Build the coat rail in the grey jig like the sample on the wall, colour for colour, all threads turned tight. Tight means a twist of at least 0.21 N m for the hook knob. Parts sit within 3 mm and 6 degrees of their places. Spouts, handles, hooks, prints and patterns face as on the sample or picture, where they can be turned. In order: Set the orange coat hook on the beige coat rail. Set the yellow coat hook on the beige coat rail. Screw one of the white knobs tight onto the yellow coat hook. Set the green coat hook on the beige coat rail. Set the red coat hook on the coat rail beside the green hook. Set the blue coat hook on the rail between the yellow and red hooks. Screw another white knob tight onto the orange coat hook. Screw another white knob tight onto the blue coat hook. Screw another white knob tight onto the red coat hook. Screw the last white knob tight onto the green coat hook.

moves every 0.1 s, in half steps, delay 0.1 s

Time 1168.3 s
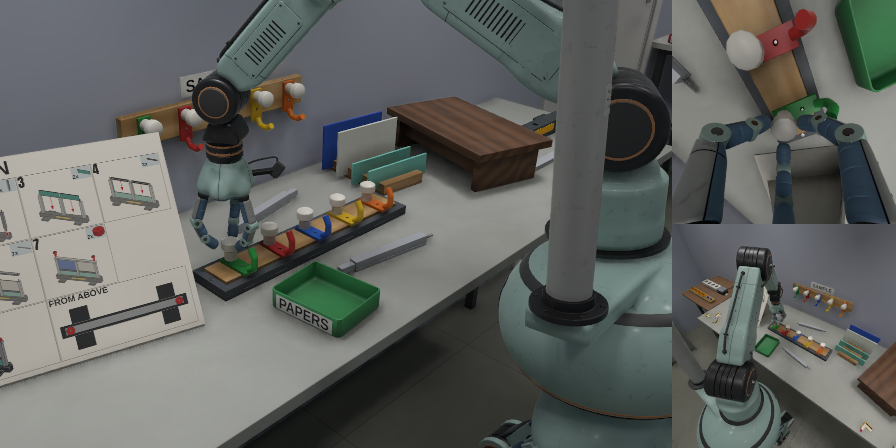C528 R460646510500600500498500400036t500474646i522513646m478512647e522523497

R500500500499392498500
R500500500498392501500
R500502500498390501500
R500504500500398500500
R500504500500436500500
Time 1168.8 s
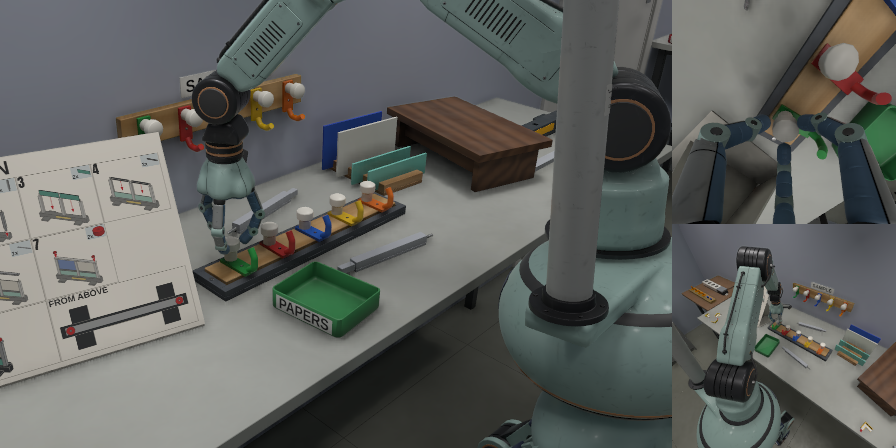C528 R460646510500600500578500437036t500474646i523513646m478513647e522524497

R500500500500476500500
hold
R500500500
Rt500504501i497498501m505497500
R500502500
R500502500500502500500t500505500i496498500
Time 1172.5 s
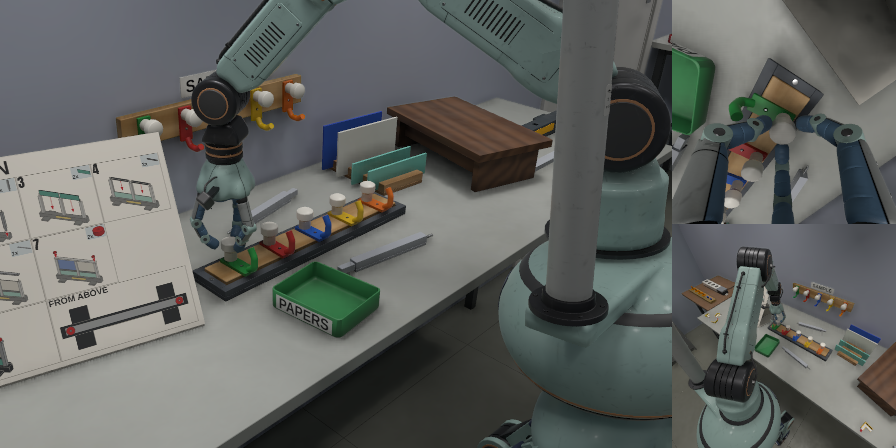C528 R460646510500600500426500567033t500476647i521513646m478510647e522524497

R500500500498398501500t500499500
R500500500498392501500i501500500m500502500
R500500500500390500500
R500500500500390500500m500501500
R500500500499390498500
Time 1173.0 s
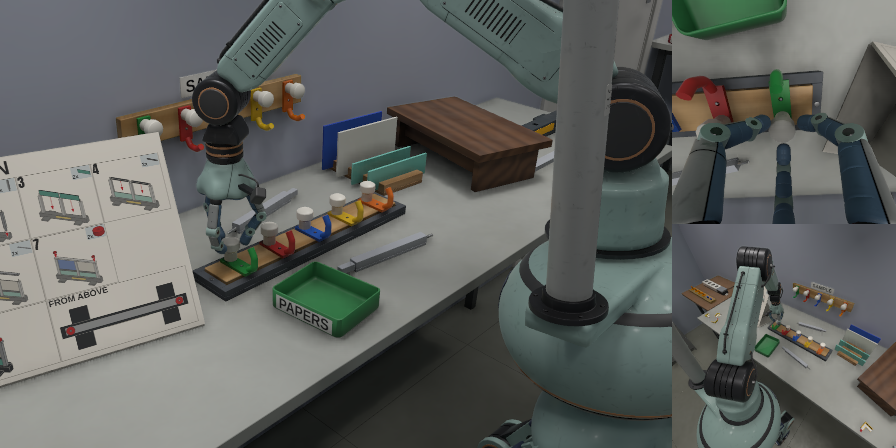C528 R460646510500600500405500469036t500474646i522513646m477513646e522524497

R500500500499392498500
R500500500500392500500
R500500500498392501500
R500500500498390501500
R500500500500392500500
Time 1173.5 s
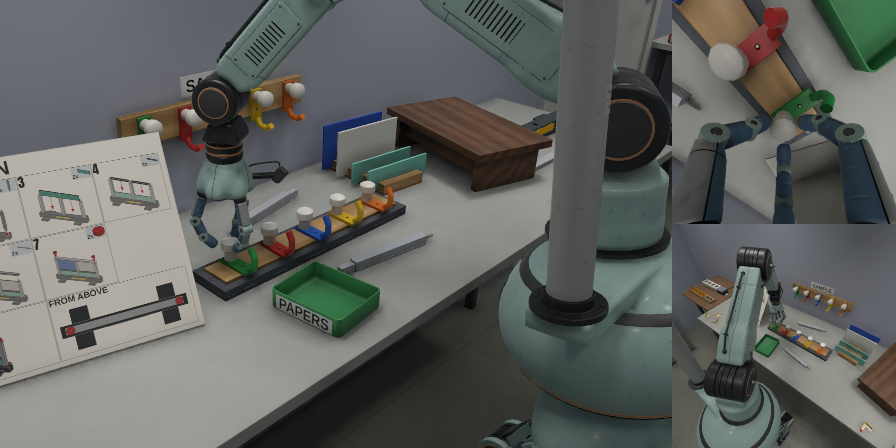C528 R460646510500600500477500403036t500474646i523513646m477513646e522524497

R500500500500392500500
R500500500500390500500
R500500500500390500500
R500500500499390498500
R500502500497398500500
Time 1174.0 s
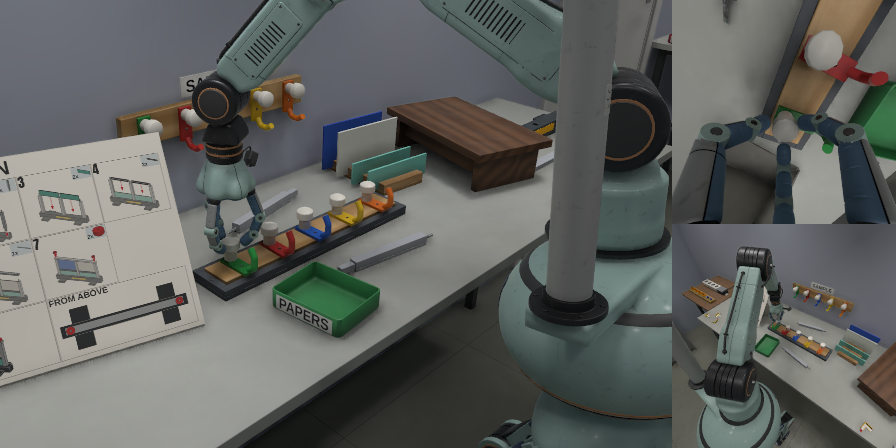C528 R460646510500600500563500422036t500474646i523513646m477513646e522524497

R500504500498436501500
hold
hold
hold
Rt500504500i497498500m504498500
R500502500
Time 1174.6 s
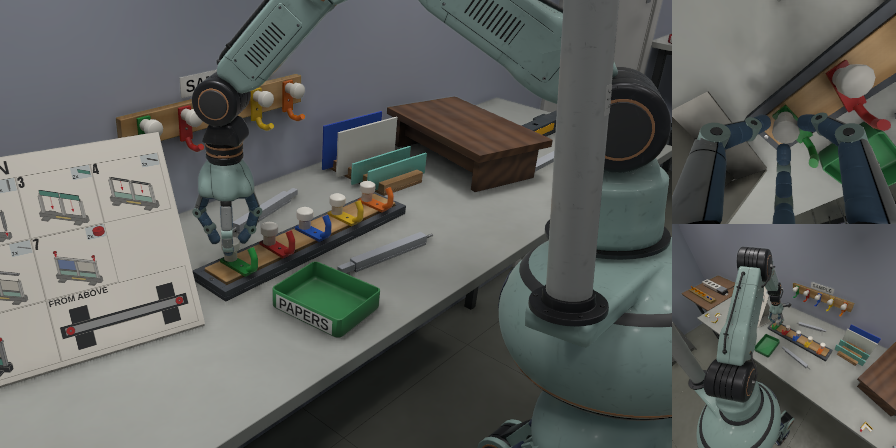C528 R460647510500600500592500461036t500474646i523513646m477513646e522524497

R500502500500504500500t500504500i497498500m504498500
R500502500500512500500t500504500i501501500m504498500
R500502500500536500500t500504500m504498500
R500502500502564499500t500499500i499500500m501500500
R500502500502592499500t500505498i491495497m507495496
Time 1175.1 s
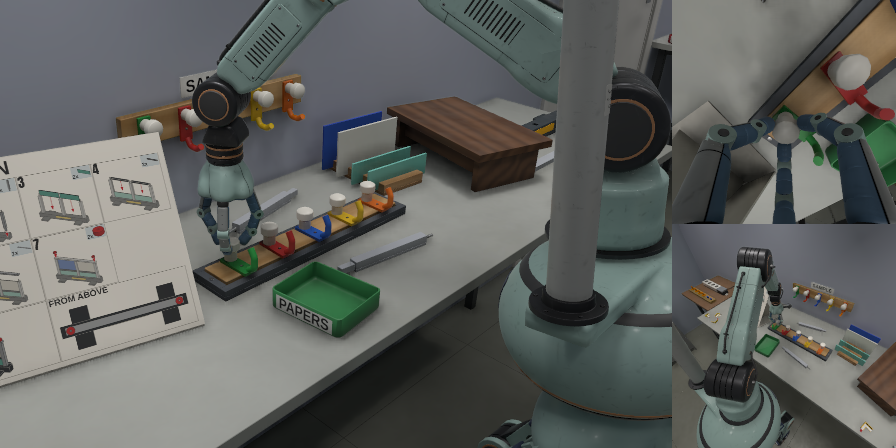C528 R460647510500600500583500444029t500479647i522513646m482511647e522524497

R500500500500610500500t500512495i484491493m514491492
R500500500500616500500t500517492i479489489m519488488
R500500500502620499500t500516492i480489490m517489490
R500500500502622499500i481489490
R502498499501618502500
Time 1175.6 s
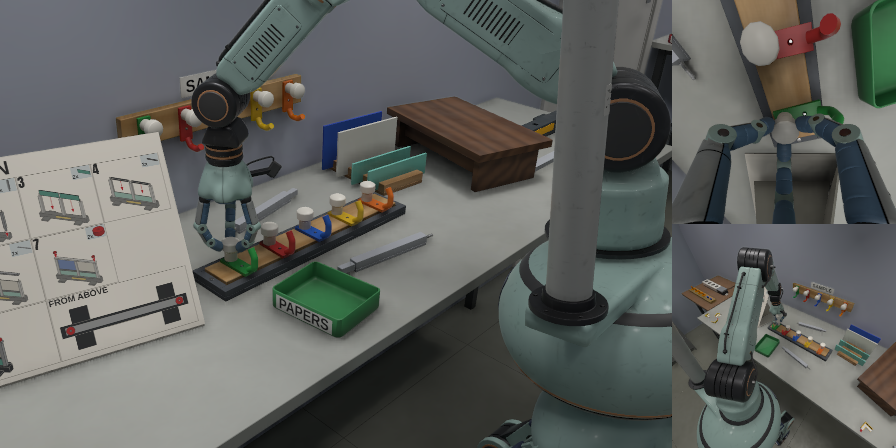C528 R460647511500600500493500400025t500480646i520511646m484509645e521525497

R500498497501620502500
R499500498502622499500
R499500498502622499500
R498500497500618500500
R498500497501620502500
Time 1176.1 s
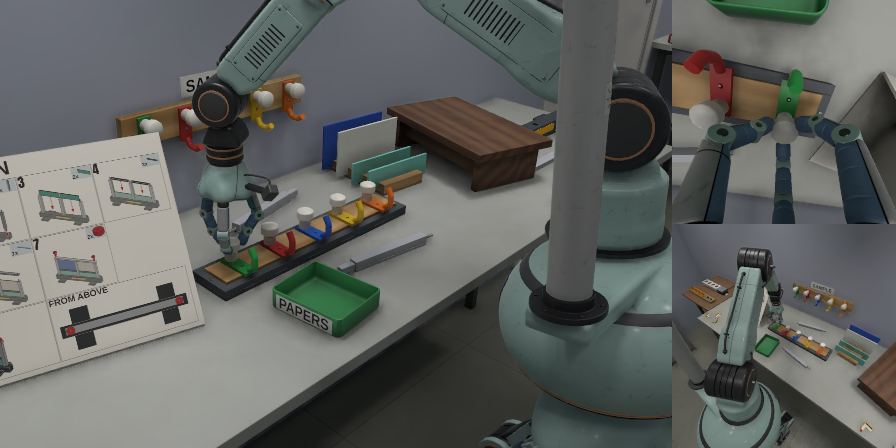C528 R460647511500600500407501463025t500479646i519511646m483508645e521525497

R498500497501620502500i484490491
R498500497500620500500
R496500498500612500500
R495500496501572502500
Ri485489491
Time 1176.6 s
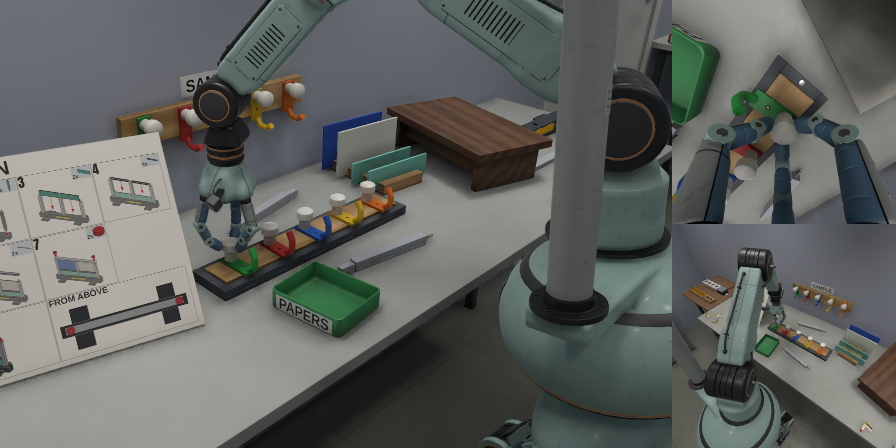C528 R460647511501600500422500562025t500479646i518511645m482507646e521525497

hold
Ri486487492m519492490
Rt500513494i489490494m515494493
R495498496t500504498i496497498m505498498
R495496496t500499500i501501500m499500500
R496496498500494500500t500497500i503502500m498501500
R496496498500484500500t500497500m499502500
R497496500500456500500i501501500
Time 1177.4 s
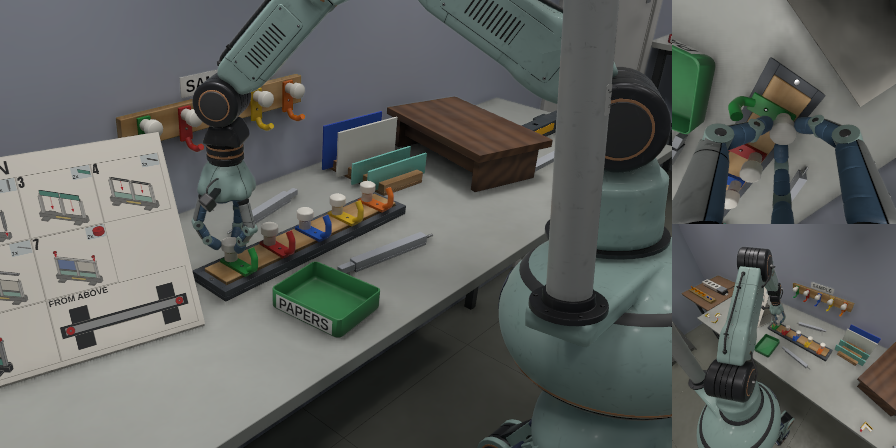C528 R460647510500600500424500565030t500477646i519512645m479508647e522524497

R500496500498428501500
R500498500497404500500m501500499
R500498500500388500500i500499500
R500500500500384500500i501500500m498502500
R500500500500382500500m498502500
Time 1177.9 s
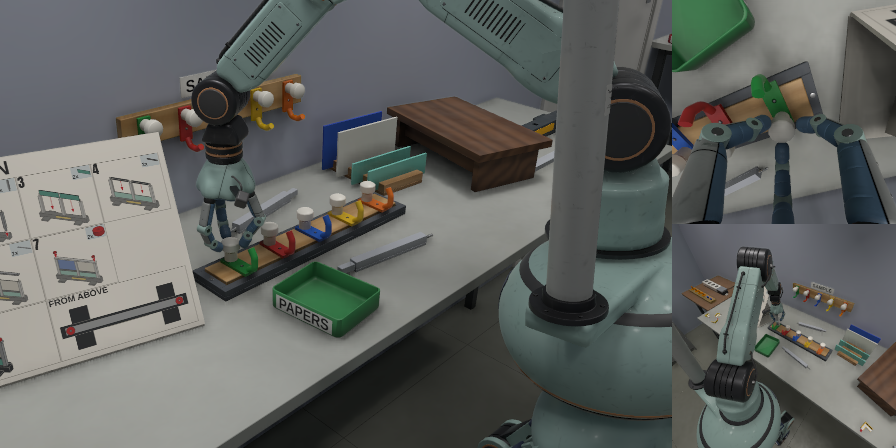C528 R460646510500600500400500499032t500475646i520513645m479509646e522524497

R500500500499380498500
R500500500497382500500
R500500500498382501500i501500501
R500500500500382500500t500499500m500501501
R500500500500382500500i501500501
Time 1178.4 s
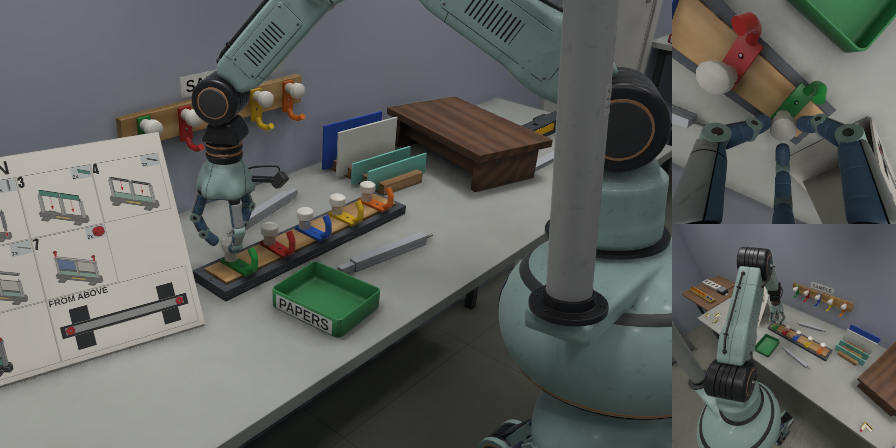C528 R460646510500600500456500410035t500475646i521513646m477511646e522524497

R500500500500382500500m500501500
R500500500498382501500i501500500m500501500
R500500500497382500500
R500502500500380500500
R500504500500390500500
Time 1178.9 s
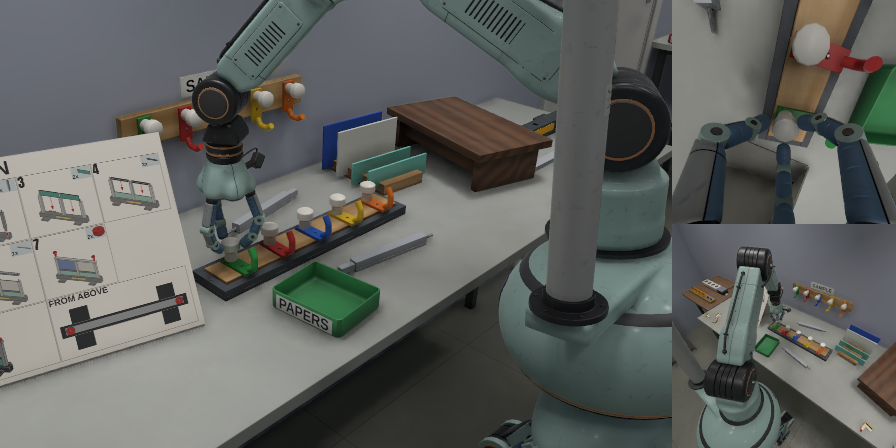C528 R460646510500600500561500420037t500474646i523513646m477513646e522524497

R500502500500430500500
R500500500500474500500
R500500500
hold
Rt500505500i496498500m504498500
